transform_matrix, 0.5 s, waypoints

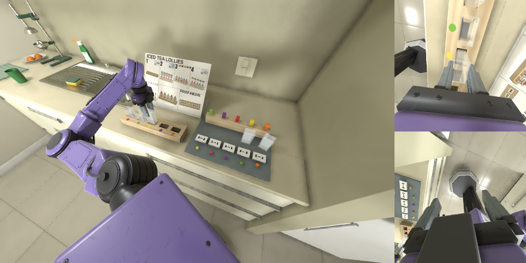R 327 -233 319, 0 0 -100, -57 -82 0, 94. L 275 595 117, 0 -1 -100, 91 41 0, 31. Head 46 50. Camera 103 56 567, 44 47 -77, 72 -69 0
right matrix: 0.820 -0.572 0.000 0.327 -0.572 -0.820 0.004 -0.233 -0.002 -0.003 -1.000 0.319; gripper: 0.094
left matrix: -0.409 0.913 0.000 0.275 0.913 0.409 -0.005 0.595 -0.005 -0.002 -1.000 0.117; gripper: 0.031
head: 0.809 0.872

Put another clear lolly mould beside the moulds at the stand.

left matrix: -0.409 0.913 0.003 0.276 0.913 0.409 -0.005 0.595 -0.006 0.000 -1.000 0.085; gripper: 0.027
